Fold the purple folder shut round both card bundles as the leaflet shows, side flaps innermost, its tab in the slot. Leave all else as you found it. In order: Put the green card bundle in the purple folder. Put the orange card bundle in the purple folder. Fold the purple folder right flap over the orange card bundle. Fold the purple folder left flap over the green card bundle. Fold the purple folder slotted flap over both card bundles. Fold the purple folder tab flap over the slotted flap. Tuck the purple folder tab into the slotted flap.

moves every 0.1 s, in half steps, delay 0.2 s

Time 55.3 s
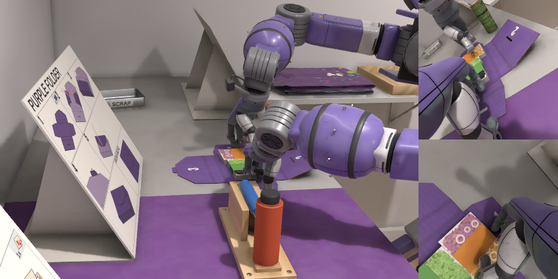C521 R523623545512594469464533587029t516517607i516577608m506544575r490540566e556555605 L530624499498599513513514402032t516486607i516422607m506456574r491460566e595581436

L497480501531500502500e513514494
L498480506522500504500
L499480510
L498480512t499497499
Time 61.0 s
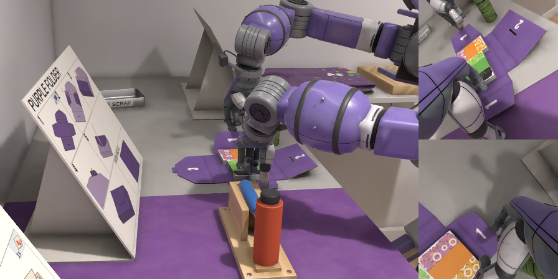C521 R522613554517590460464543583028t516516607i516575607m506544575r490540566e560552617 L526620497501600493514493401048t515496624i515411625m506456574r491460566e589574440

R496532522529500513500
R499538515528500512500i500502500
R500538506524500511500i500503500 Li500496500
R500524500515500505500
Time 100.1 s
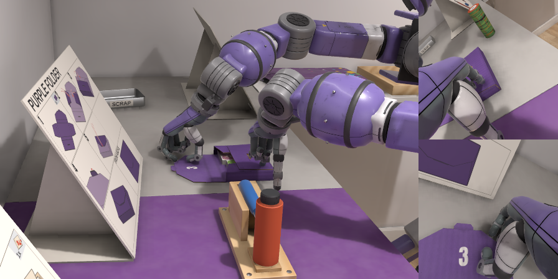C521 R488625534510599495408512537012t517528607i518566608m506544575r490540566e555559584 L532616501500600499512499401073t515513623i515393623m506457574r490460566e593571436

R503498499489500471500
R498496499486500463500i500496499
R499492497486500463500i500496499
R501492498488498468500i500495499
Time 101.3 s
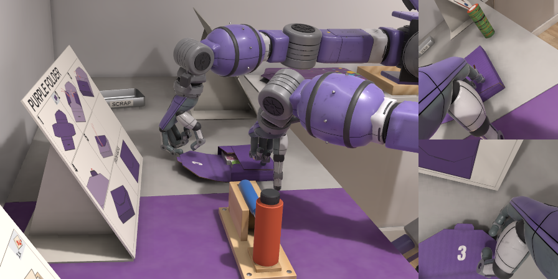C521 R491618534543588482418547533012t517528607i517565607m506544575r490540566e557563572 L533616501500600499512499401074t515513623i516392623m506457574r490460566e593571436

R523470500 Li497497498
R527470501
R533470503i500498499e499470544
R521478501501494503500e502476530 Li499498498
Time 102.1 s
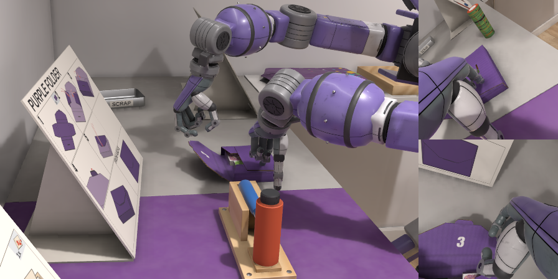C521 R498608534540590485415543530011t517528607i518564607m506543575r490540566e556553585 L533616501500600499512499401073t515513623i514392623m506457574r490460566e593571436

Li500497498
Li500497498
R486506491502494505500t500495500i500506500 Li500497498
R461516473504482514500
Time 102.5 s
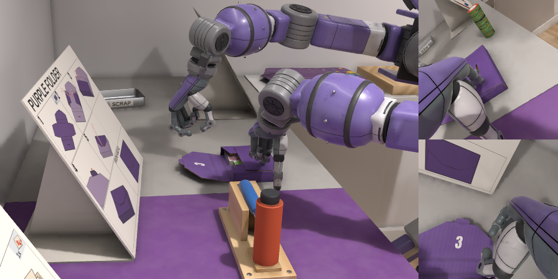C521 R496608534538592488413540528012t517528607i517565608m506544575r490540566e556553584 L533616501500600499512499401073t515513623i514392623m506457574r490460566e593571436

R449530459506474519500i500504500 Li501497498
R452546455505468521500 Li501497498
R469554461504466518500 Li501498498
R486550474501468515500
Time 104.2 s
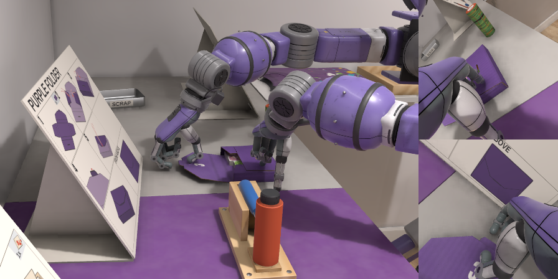C521 R487623523521598504403521486019t517523607i517571608m506544575r490540566e556564576 L533616501489599500513501401073t515513623i515392623m506457574r490460566e597571433

hold
R504504501499490496500
R511508504498482493500
R515510505500488494500
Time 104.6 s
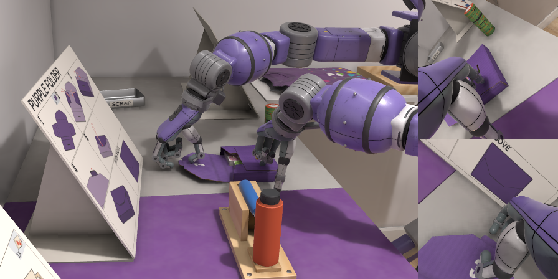C521 R487623523521598504403521487019t517523607i517571608m506544575r490540566e556563577 L533617501482598500513503401073t515513623i515392623m506457574r490460566e599572431

R516506503501496498500
R510504501499500508500
R506504502496500518500
R504504501494500523500 Li501498499
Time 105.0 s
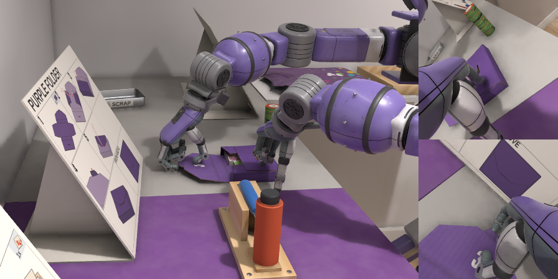C521 R490624524524597505405524480019t517523607i517571608m506544575r490540566e555564580 L533617501482598500513503401073t515513623i515392623m506457574r490460566e599572431

R504502501494500523500
R504504501494500523500t499500500
R504506501494500523500i499498498
R504506501494500528500
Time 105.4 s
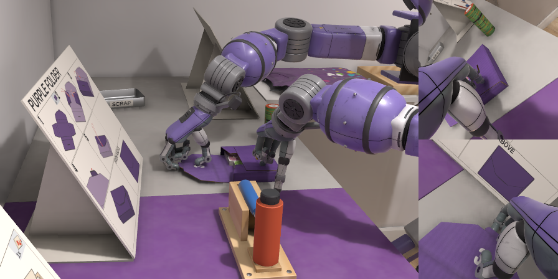C521 R491624524509600502403510479019t517523606i517572609m506544575r490540566e554562589 L533617501482598501513503401073t515513623i515392623m506457574r490460566e599572431

R504506501494500530500t500498501i500497498
R504506501495498521500 Li501498499
R504504499496498511500t500498502
R504504499499500504500 Li502498499
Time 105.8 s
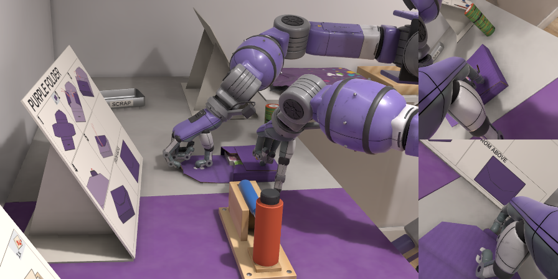C521 R491625524490600498403490479018t517524605i517572608m506544575r490540566e555562595 L533617501482598501513503401073t515513623i515392623m506457574r490460566e599572431

R504504499t500497502
R506502500501500496500
R506502500503500492500i500497499 Li501499499
R506502500505500485500t500497501
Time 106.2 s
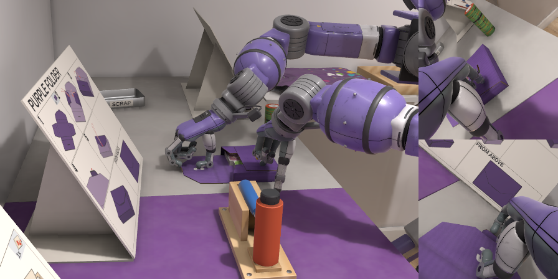C521 R491625524485599496403485479018t516525606i517572607m506544575r490540566e555562597 L533617501482598501513503401073t515513623i516392623m506457574r490460566e599572431

R504502499505500480500t501500500i500498500
R504502499505500480500t500505498i500497500m500500498r500500499
R502504501504500482500t500501499i500500501m500500499r500500501
R502504501502500488500r500500501
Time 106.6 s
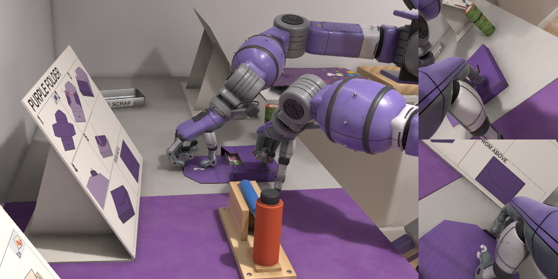C521 R493624524494600499402494479021t517521607i517571607m506544575r490540566e555561596 L533616501482598501513503401073t515513623i516392623m506457574r490460566e599572431

R500502500500500494500i500500501m500500501
R496498499500500500500
R490496499501500504500r500500499
R478498496500500500500
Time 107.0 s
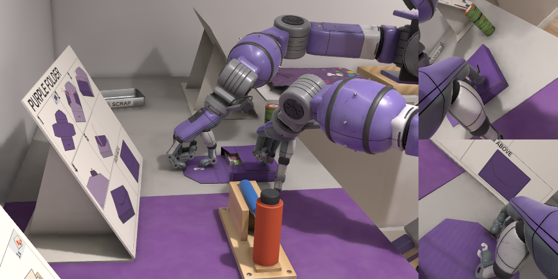C521 R493625524503600500402503479019t517523606i517571607m506544574r490540567e555562594 L533616501482598501513503401073t515513623i516392623m506457574r490460566e599572431

R470500496503500491500 Li500498499
R472502496505500480500
R482502498506500472500
R492500499506500470500
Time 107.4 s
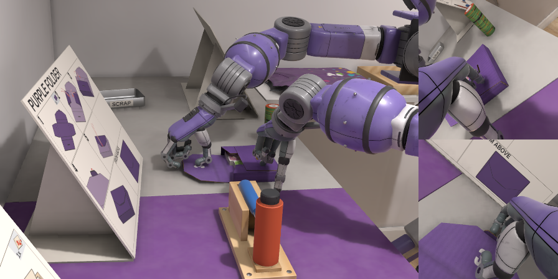C521 R490624524505600501402505479019t516523606i517571608m506544574r490540566e554562590 L533616501482598500513503401073t515513623i515392623m506457574r490460566e599572431

R496498499506500472500
R499500497503500484500
R500500500502500494500
Li501499499
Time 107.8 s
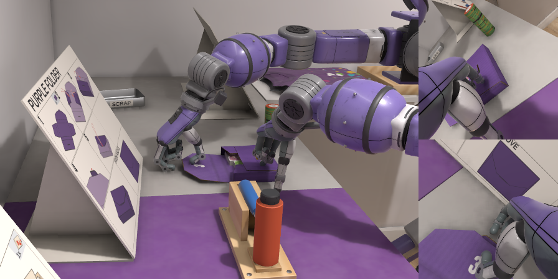C521 R488624524525597505406525479019t516523606i517571608m506544574r490540566e556566576 L533617501482598500513503401073t515513623i515392623m506457574r490460566e599572431

hold
R498500499
hold
R508498503t501505500i501495500
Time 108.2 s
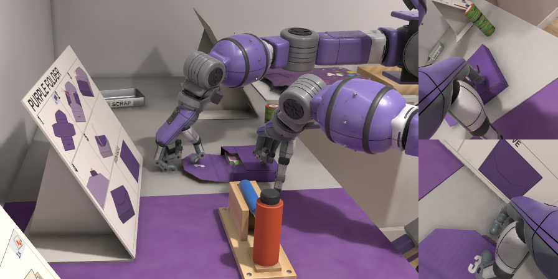C521 R488624524527596506406528479019t516523606i517570608m506544574r490540566e556566574 L533616501482598501513503401073t515513623i515392623m506457574r490460566e599572431

R523496506501502496500
R526488509i500497500
R518478504500502494500t500499500
R514468503499500496500t500501499i500496498m500500498r500500499e497476509
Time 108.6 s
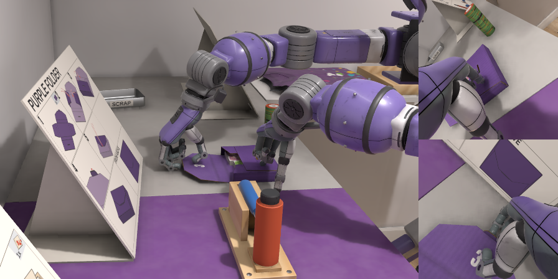C521 R491623525528596506406529480013t517527606i518566608m506544574r490540566e555565577 L533616501482598501513503401073t515513623i515392623m506457574r490460566e599572431

R519460500500500500500t500504498i501493497m500500497r500500497e498468523
R528454504t500506498i501492497m500500497e499466538
R537454503t500506498i501492497m500500497r500500497e502466541
R544454503t500498502i500502502m500500503r500500503e504466542
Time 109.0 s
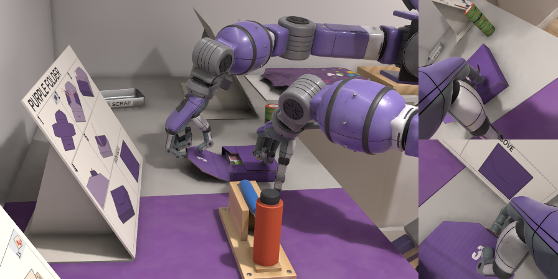C521 R495616525529595506406530481010t517529605i518565607m506543571r490540564e555560581 L533617501482598501513503401073t515513623i516392623m506457574r490460566e599572431

R549450505i499505502m500500503e506462542 Li499498499
R551454505i499505502m500500503e504464542
R553470506500500500500i499502500m500500502e506472536
R553488506
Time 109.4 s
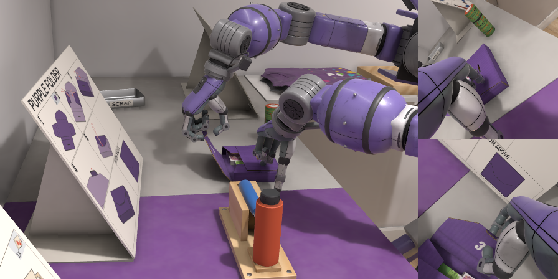C521 R504606526529596506406530481011t517529606i517567608m506543573r490540566e555553590 L533616501482598501513503401073t515513623i516392623m506457574r490460566e599572431

R557496507i500499500 Li500499499
R555504507i500498500 Li500500499
R553514506
R547522506i500498500
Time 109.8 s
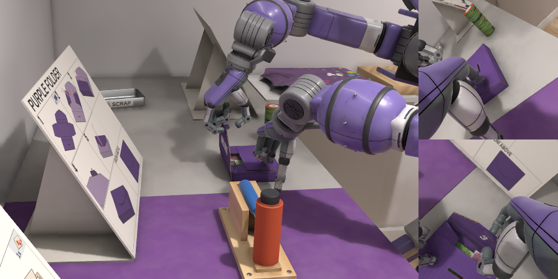C521 R516603528528596506406529481012t517528607i517568608m506543574r490540566e557548598 L533617501482598501512503401073t515513623i515392623m506457574r490460566e599572431

R537526504
R525524502i500498500
R513514500
Ri500499500
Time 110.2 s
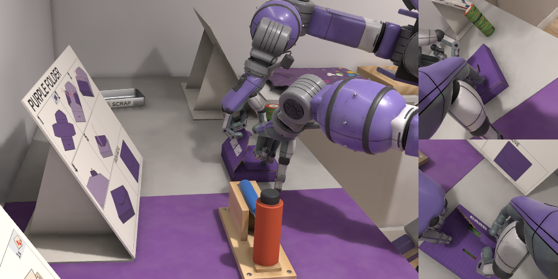C521 R525607529529596506406529481011t517528607i517566608m506543574r490540566e557549603 L533616501482598501512503401073t515513623i515393623m506457574r490460566e599572431

hold
hold
R507514498498498506500e501496503
R516528497498500512500
R513530498496500522500
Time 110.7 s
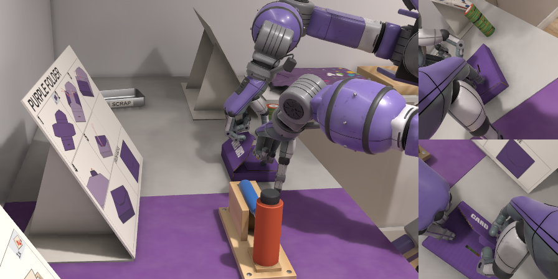C521 R526608529529596506406530481011t517528607i517566608m506543574r490540566e557549603 L533616501482598501512503401073t515513623i515393623m506457574r490460566e599572431

R504524499494500528500
R500520500493500531500i500501500
R502520501493500531500
R502518501494500528500
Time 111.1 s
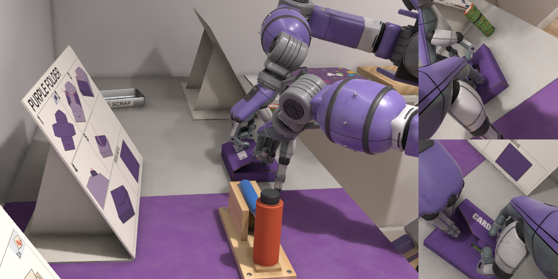C521 R527613528515599503403515480010t517528607i518564607m506543574r490540566e558550606 L533616501482598501512503401073t515513623i515393623m506457574r490460566e599572431

R500516500496500522500
R500514500497500516500i499501501
R500514500498500512500i499502501e499506497 Li500498498
R496510501499500508500e499504497
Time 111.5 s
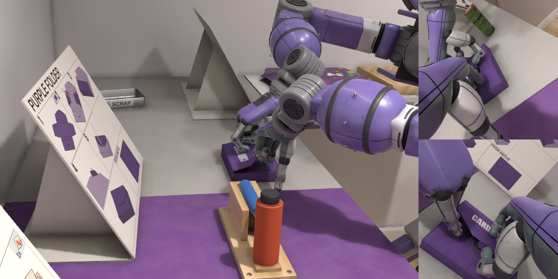C521 R527616528495600499402495480011t517528607i518565607m506543574r490540566e558552608 L533616501482598501512503401073t515513623i515393623m506457574r490460566e599572431

R494506500e499500496
R492504499499500502500
R492504499
R496506501499500502500t500500499i500501501
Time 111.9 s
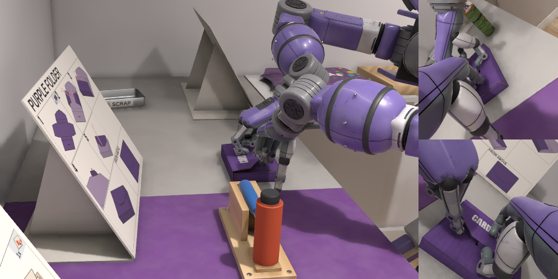C521 R527618528489599498403488479011t517528607i517566607m506543574r490540566e557553608 L533616501482598501512503401073t515513623i515392623m506457574r490460566e599572431

hold
R499504504503500491500
R500504506505500479500i499501502
R501504504506502470500
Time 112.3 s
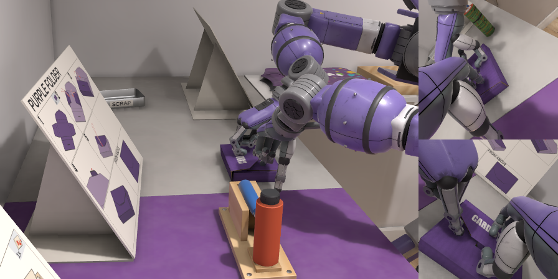C521 R526618528487599497403487479011t517528606i518566607m506543574r490540566e557553608 L533617501482598501513503401073t515513623i515392623m506457574r490460566e599572431

R502504501506500470500
R502504501504500478500t500500501
hold
R500500500502500494500
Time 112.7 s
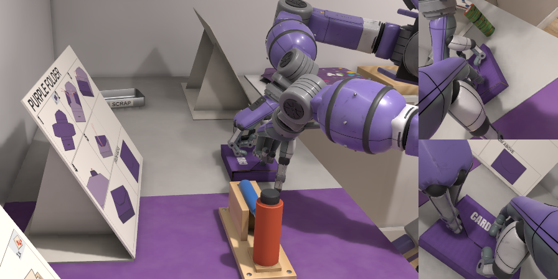C521 R526619529505600501402505480012t517528606i517566608m506543574r490540566e557552607 L533617501482598501513503401073t515513623i515392623m506457574r490460566e599572431

R498490499503500491500
R496472501502500488500i500499500e504480495
R494460500502500488500i500499499
R494470498501500492500
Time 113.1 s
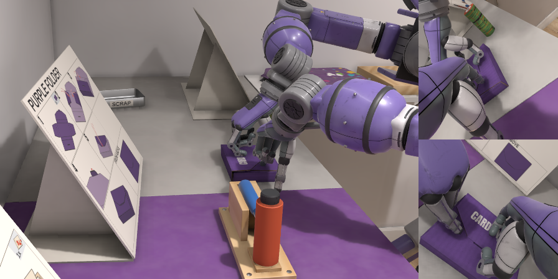C521 R527618529511599503403512480012t517528607i517567609m506543574r490540566e557552607 L533617501482598501513503401073t515513623i515392623m506457574r490460566e599572431

R498490499501500496500
Li501498499
hold
R498494499t500497499i500502499 L500502500
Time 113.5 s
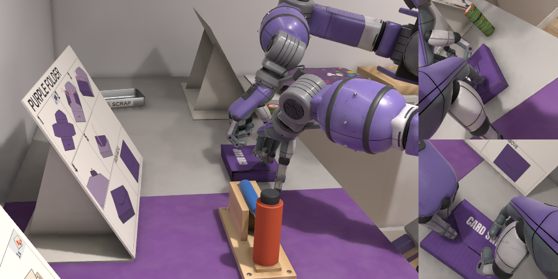C521 R526612529517598503404518480012t517528607i517566608m506543574r490540566e558548606 L533617501482598501513503401073t515513623i515392623m506457574r490460566e599572431

R498460499t499492500i499508499 L500492500
R498426506t498488502i498513501 L499476497
R493414527t497485510i498516510e518458526 L503446491
R488426553t499485514i499517517 L509424482i499499500
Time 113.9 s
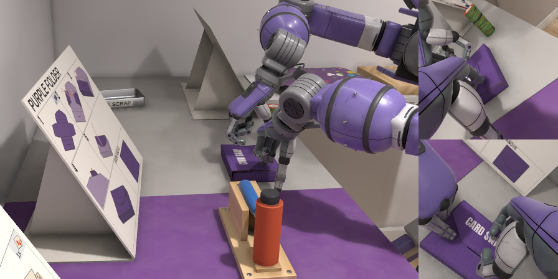C521 R526609529517598504404518480016t517525606i517569607m506543574r490540566e558547606 L533616501483598500513502401073t515513623i515393623m506457574r490460566e599571431

R483446572t500482514i500513514 L516420466i499500500e523466483
R481460584t500482508i500515506 L522424450e536466477
R479468590t502485502i501513500 L526430444
R478466592t500492499i500509498 L526434445
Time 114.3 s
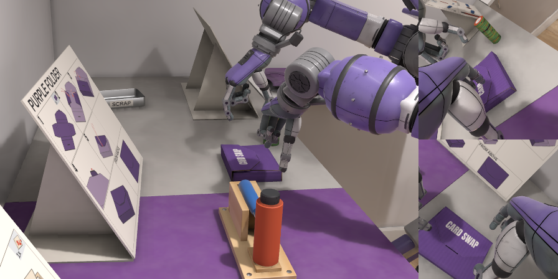C521 R524593538517598503404517480048t515504622i515592624m506543574r490540566e563541614 L535602497482598499513502401073t515513623i515393623m506457574r490460566e601566429

R480468593t499495499 L516460466
R481470584e533498552 L505486487
R487482555
hold
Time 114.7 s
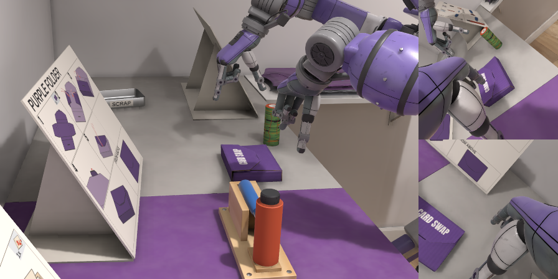C521 R519586557517598503404517480069t515489623i515604624m506543574r490540566e569542628 L540590486482598500513502401072t515513623i515394624m506457574r490460566e608562425

hold
hold
hold
hold
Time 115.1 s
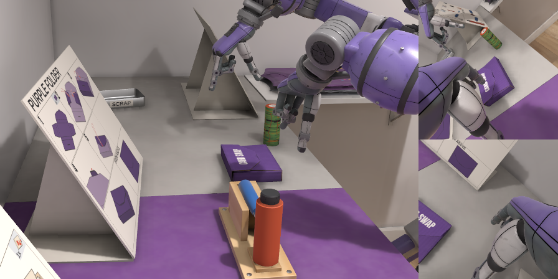C521 R518584564517598504404518480071t515488623i515604624m506543574r490540566e572541632 L540590486483598499513502401072t515513623i515394624m506457574r490460566e608562426

hold
hold
hold
hold
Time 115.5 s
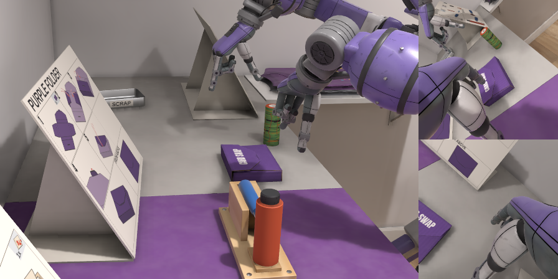C521 R518584564517598504404518480071t515488623i515604624m506543574r490540566e572541632 L540590486483598499513502401072t515513623i515394624m506457574r490460566e608562426

hold
hold
hold
hold
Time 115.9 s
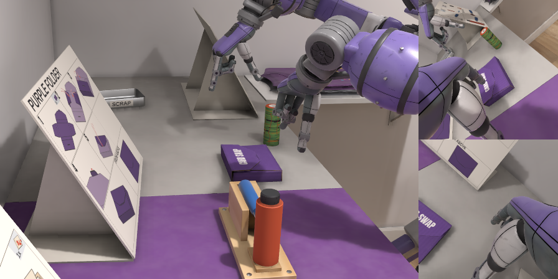C521 R518584564517598504404518480071t515488623i515604624m506543574r490540566e572541632 L540590486483598499513502401072t515513623i515394624m506457574r490460566e608562426

done
